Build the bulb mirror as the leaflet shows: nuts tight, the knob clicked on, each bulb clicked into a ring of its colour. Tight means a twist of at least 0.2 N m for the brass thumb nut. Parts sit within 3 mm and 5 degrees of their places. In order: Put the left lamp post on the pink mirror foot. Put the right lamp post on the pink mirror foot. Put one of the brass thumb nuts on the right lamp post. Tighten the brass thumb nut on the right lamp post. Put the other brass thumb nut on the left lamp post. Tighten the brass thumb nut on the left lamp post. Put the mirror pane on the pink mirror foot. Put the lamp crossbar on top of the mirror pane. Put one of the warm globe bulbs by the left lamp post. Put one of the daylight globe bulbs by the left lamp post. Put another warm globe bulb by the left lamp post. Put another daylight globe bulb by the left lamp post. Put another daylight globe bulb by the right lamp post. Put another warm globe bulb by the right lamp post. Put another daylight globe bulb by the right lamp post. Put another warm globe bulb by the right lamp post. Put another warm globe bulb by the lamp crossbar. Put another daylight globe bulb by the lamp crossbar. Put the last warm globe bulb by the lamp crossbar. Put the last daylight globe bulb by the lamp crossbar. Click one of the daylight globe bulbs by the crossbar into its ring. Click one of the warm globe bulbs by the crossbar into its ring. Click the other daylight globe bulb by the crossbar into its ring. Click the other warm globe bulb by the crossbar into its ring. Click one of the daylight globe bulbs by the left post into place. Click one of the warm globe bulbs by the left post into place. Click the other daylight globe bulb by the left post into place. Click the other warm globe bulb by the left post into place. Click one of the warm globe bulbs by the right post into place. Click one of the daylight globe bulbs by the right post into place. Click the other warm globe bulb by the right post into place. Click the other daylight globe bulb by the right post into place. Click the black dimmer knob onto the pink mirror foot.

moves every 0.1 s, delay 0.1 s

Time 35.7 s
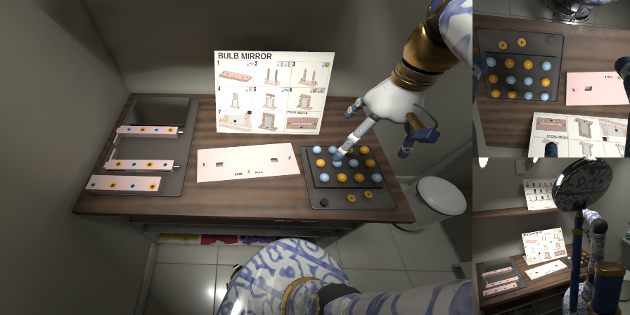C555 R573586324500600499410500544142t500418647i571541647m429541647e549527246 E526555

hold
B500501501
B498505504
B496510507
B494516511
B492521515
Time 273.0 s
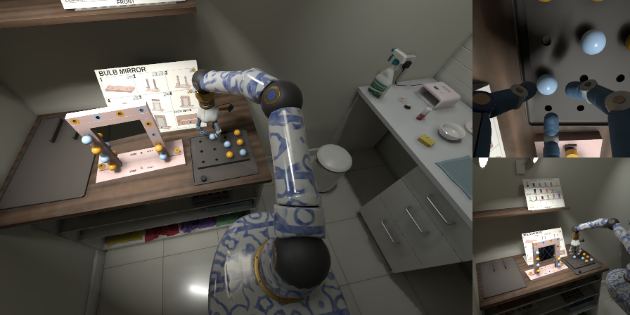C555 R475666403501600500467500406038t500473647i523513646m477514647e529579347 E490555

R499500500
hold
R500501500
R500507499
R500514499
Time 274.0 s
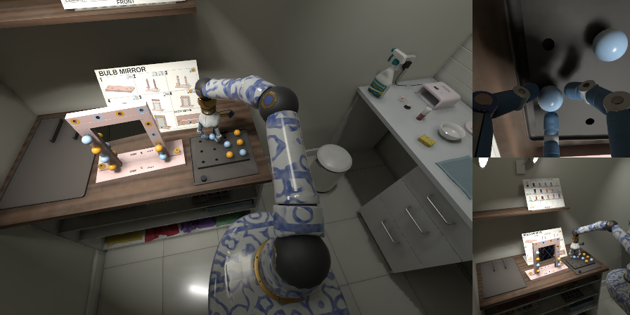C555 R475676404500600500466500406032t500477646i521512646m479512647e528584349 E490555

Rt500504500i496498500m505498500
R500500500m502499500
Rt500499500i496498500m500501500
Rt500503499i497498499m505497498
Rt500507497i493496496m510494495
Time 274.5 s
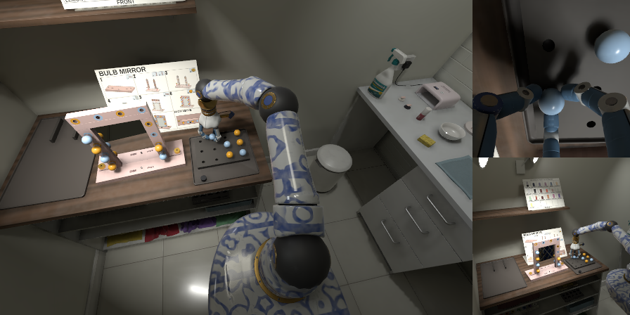C555 R475676404500600500466500406026t500479647i518510647m480511647e528584349 E490555

R500499500t500509496i492495495m512493494
R500495500i491496496m511494495
R499490499501500500500m510494496
R495481496503500500500t500507497
R489473491506499499500i491496496m509493496
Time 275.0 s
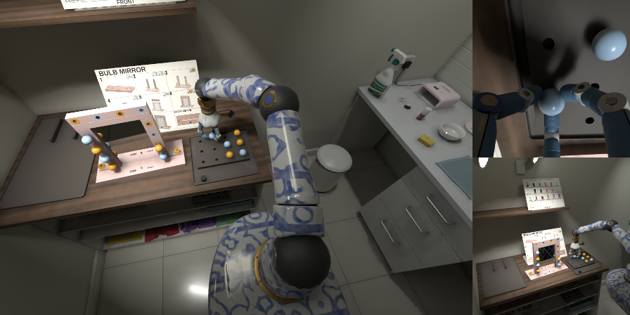C555 R475674404500600501466501406024t500481646i518510646m482511646e528583349 E490555

R479469482512497497500
R470468475519495495500e484456475
R465471470524494495500
R463474468526493495500i490495496m510493495
R463479466526493496500
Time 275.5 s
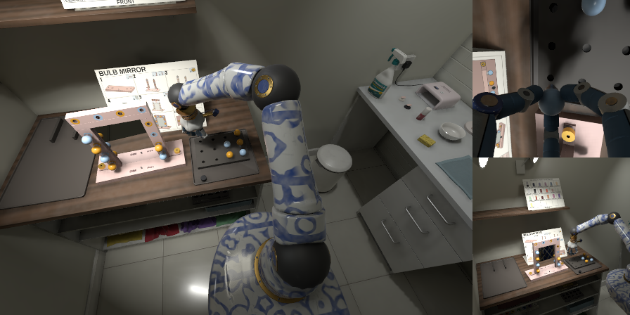C555 R461658393505594532474533409024t500481646i517510646m482511647e522563338 E490555

R465483465526492496500
R467487464526492496500t500508497i489495495m512492494e463485468
R467489463527492497500t500510496i488494494m513491493e463494473
R468491463528491498500i487494494m514491493e461502477
R470493463528490498500e460509481
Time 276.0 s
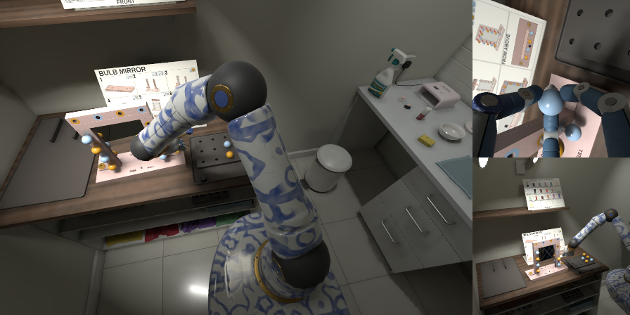C555 R443649376503568574490573433023t500481646i517509646m482510646e502551320 E490555

R474495469528489499500
R479497476528489500500
R484497485528488501500
R490497494527489501500
R494498503523490501500
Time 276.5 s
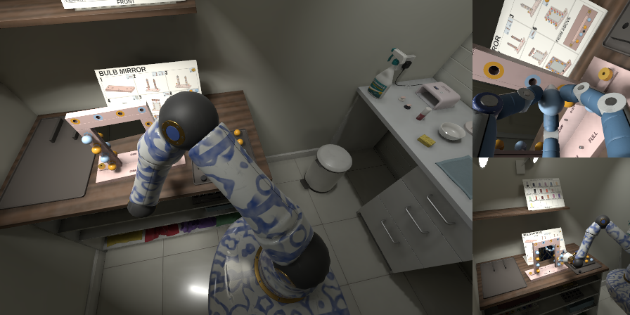C555 R431645363484523596500597476023t500481646i517510646m482510646e483559312 E490555

R497499509519492501500
R499499511512496501500
R499500509505498501500
R500500505t500506497i491496496m509493495
R501500502501500500500
